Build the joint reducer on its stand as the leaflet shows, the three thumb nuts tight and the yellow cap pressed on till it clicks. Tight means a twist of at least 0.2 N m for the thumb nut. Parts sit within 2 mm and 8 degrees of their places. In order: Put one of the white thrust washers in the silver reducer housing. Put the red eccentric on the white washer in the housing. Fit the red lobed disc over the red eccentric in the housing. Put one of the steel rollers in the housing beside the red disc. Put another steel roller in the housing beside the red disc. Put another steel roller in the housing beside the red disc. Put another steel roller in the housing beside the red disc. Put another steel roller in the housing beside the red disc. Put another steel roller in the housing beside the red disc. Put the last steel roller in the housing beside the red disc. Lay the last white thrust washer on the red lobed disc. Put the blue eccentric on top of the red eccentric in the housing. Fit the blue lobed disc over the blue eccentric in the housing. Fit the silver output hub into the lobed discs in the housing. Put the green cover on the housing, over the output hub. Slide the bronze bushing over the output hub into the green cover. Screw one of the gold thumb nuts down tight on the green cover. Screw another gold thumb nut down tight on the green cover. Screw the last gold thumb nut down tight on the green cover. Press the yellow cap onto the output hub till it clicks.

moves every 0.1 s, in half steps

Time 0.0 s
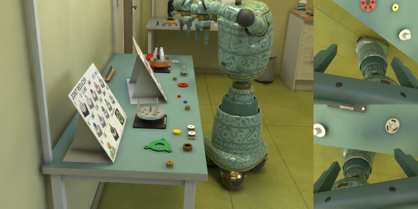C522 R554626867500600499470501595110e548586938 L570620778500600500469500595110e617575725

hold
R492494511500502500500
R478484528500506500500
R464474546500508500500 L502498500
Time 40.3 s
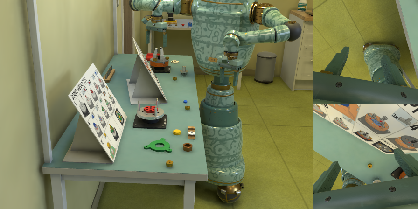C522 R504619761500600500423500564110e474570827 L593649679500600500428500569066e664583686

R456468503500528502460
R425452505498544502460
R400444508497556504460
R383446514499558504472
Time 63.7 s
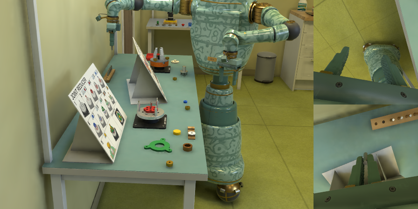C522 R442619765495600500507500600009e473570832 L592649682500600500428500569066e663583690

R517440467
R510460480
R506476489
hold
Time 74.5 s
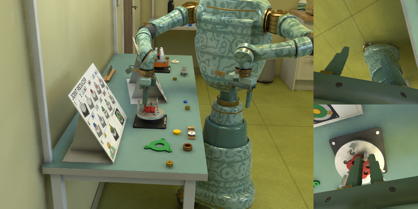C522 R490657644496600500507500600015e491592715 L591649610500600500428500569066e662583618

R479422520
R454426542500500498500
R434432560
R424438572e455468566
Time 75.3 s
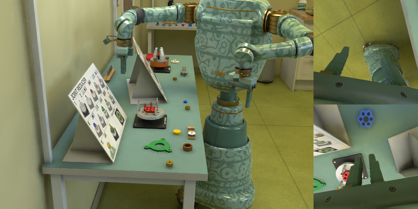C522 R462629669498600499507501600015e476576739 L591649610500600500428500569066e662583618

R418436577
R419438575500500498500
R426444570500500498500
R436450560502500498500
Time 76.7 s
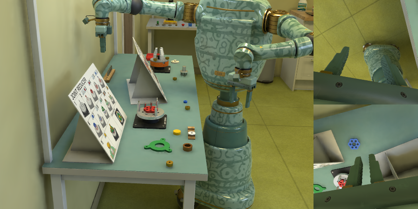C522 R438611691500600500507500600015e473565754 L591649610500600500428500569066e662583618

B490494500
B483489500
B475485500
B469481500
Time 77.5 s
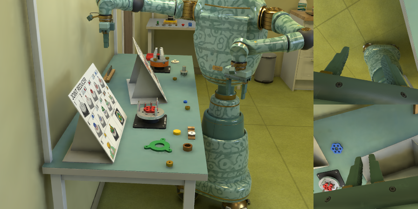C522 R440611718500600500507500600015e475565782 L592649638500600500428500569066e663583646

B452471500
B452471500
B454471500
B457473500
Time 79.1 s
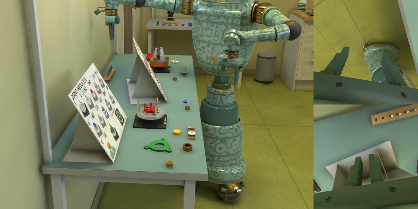C522 R442611764500600500507500600015e477565827 L594649684500600500428500569066e665583691

hold
hold
hold
R497520516500500500507
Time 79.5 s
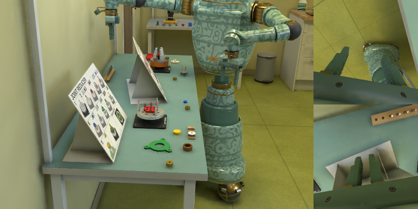C522 R442611764500600500507500600017e477565827 L594649683500600500428500569066e665583691

R491544531500500502500
R485574550
R482596566500500502500
R480610574499500504500
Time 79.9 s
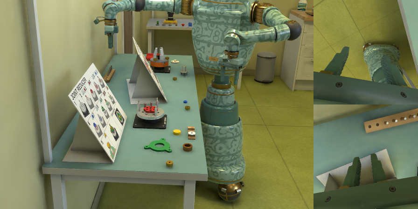C522 R438629776498600500507500600022e476572836 L594649683500600500428500569066e666583691

R478614577
R478612575500500502500
R481610572501500504500
R483598562
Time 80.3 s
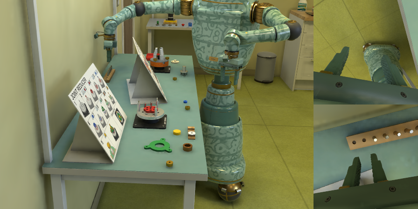C522 R433653791496600501507500600022e477581847 L594649683500600500428500569066e666583691

R488580549
R491556531
R496538518500500502500
R499518506
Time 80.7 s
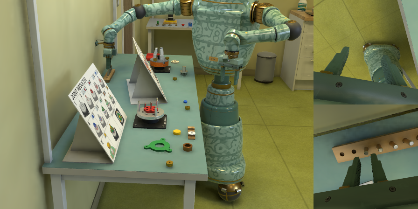C522 R432664796495600500507500600022e478585849 L594649683500600500428500569066e666583691

hold
hold
hold
R495516503
R493532505
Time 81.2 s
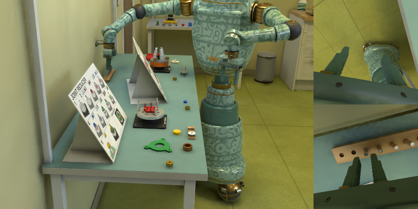C522 R431666797495600500507500600022e478586849 L594649683500600500428500569066e665583691

R495536503
R498528502
R500514502
R502504500
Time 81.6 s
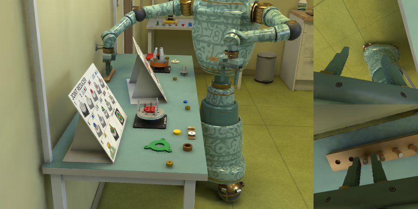C522 R430672797495600500507500600022e478589847 L594649683500600500428500569066e665583691

hold
hold
R500498502500500500478
hold
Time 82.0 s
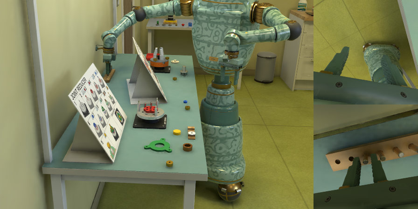C522 R431672797495600500507500600013e478589847 L594649683500600500428500569066e665583691

R500500500
hold
R500496500
R500476500
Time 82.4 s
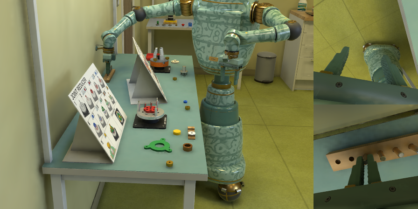C522 R430671797495600500507500600009e478589847 L594649683500600500428500569066e665583691

R503452496
R510424480
R516402461
R524392444
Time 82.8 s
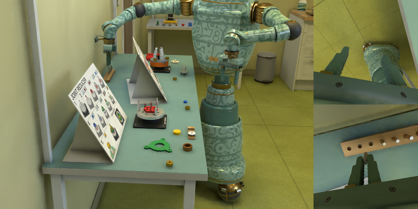C522 R433654791494600500507500600009e477583849 L594649684500600500428500569066e665583691

R528392434
R531390429
R532390427
R529392428
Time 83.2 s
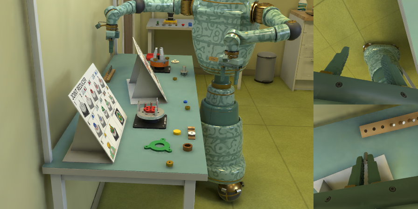C522 R439631777495600500507500600009e476576842 L594649683500600500428500569066e665583691

R528398432
R524414444
R520430455
R513450468
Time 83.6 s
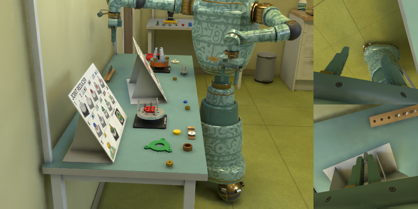C522 R444614765495600500507500600009e476568832 L594649683500600500428500569066e665583691

R508468479
R506484491
hold
hold
hold
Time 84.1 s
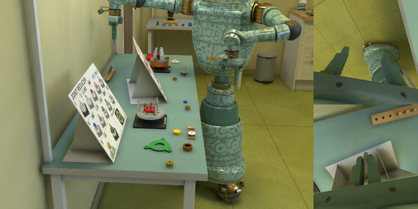C522 R445611764495600500507500600009e477565829 L594649683500600500428500569066e665583691

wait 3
R502500502
hold
R500500500
hold
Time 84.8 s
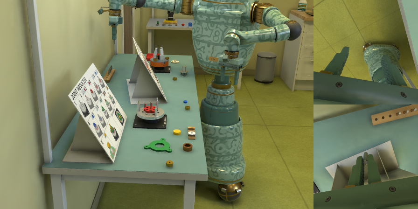C522 R445611764495600500507500600009e477566829 L594649683500600500428500569066e666583691

hold
B501501500
B503502500
B506503500
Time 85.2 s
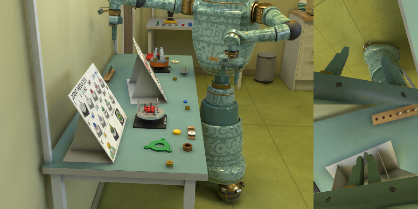C522 R445611763495600500507500600009e477566829 L595648683500600500428500569066e666583690

B508505500
B510507500
B512508500
B514509500
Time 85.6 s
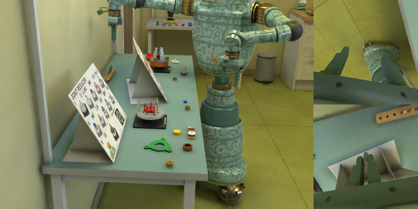C522 R445611758495600500507500600009e476566824 L594649678500600500428500569066e665583685

B516511500
B519512500
B520513500
B522514500
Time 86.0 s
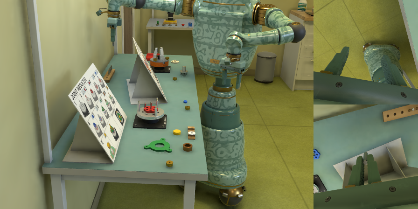C522 R445611749495600500507500600009e476566814 L594649669500600500428500569066e665583676

B523515500
B524516500
B525516500
B526516500
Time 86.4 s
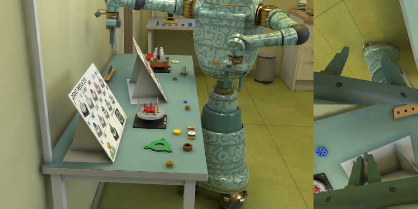C522 R444611737495600500507500600009e476566802 L594649657500600500428500569066e665583664

B526517500
B527518500
B528518500
B528518500
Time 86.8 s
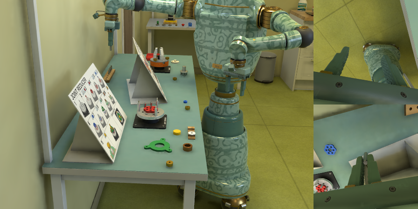C522 R444611723495600500507500600009e475566789 L593649643500600500428500569066e664583651

B527518500
B527517499
B526517500
B525516500
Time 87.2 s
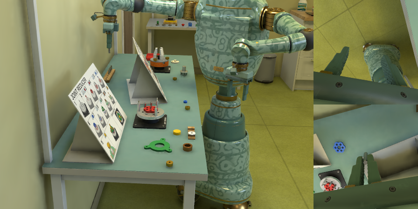C522 R443611710495600500507500600009e475566775 L593649629500600500428500569066e664583637

B524516500
B524515500
B522514500
B520513500
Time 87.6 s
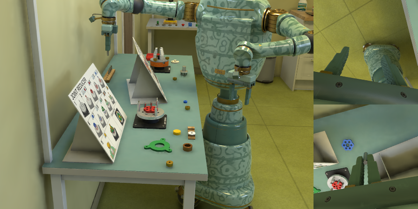C522 R443611697495600501507500600009e475566763 L592649617500600500428500569066e663583625

B518512500
B517511500
B515510500
B513508500
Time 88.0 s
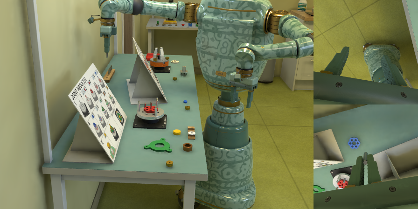C522 R443611689495600501507500600009e475566755 L592649609500600500428500569066e663583616

B511507500
B508506500
B506504500
hold
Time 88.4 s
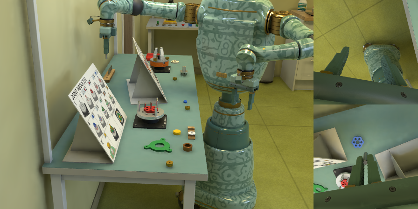C522 R443611684495600501507500600009e474566750 L592649604500600500428500569066e663583612

B501501500
hold
hold
hold
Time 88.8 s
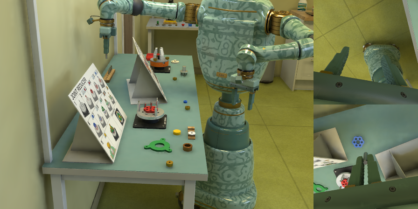C522 R443611684495600500507500600009e474566750 L592649604500600500428500569066e663583611

hold
hold
hold
hold
R515506487500502500500
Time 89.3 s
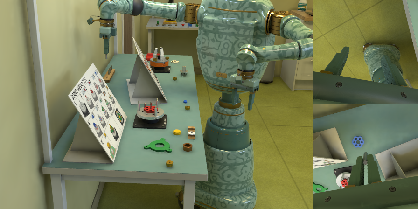C522 R443611684495600500507500600009e474566750 L592649604500600500428500569066e663583611

R531516470500506500500
R551528449500510500500
R567536432498512500500
R578540422498514500500
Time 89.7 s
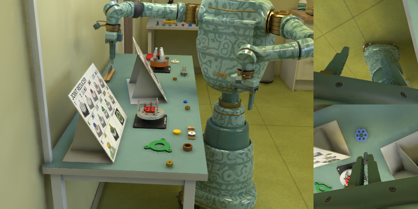C522 R453617674495600501514500599009e475568743 L592649604500600500428500569066e663583611

R582544419500516500500
R585546418498516500500
R584546420498516500500
R582544419498516500500
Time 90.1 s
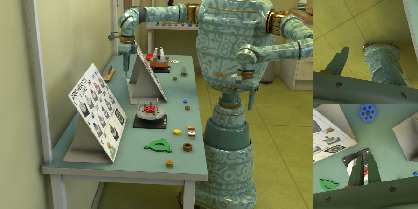C522 R470627657496600501525500597009e479574728 L592649604500600500428500569066e663583611

R580548419498514500500
R575556424498514502500
R567562434498512502500e544550438
R549564453498508502500e536548454
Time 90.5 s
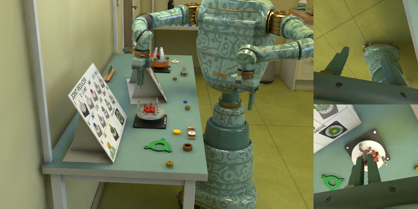C522 R486638641496600502536500593009e488582713 L592649604500600500428500569066e663583611

R530562472498506500500
R513546486
R505530495
R502514500
